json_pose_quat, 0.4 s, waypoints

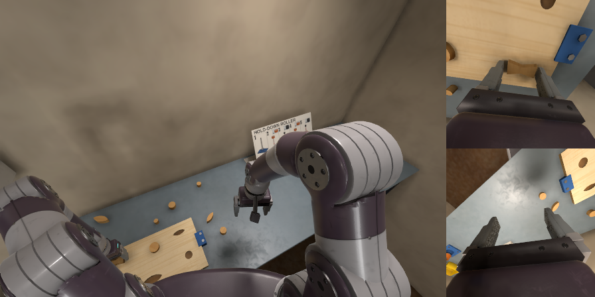R 330 -116 248, 0 0 -100, 0 100 0, 94. L 251 415 37, 0 0 -100, -39 92 0, 68. Base. Camera 24 -2 856, 72 -3 -69, -5 -100 0
{"right": {"position": [0.330, -0.116, 0.248], "rotation": [0.001, 0.000, -1.000, 0.001], "gripper": 0.094}, "left": {"position": [0.251, 0.415, 0.037], "rotation": [0.001, -0.199, 0.980, -0.001], "gripper": 0.068}, "base": [0.000, 0.000, 0.000]}

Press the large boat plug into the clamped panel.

{"right": {"rotation": [0.001, 0.000, -1.000, 0.000]}, "left": {"position": [0.252, 0.416, 0.058], "rotation": [0.000, -0.204, 0.979, -0.002], "gripper": 0.048}}
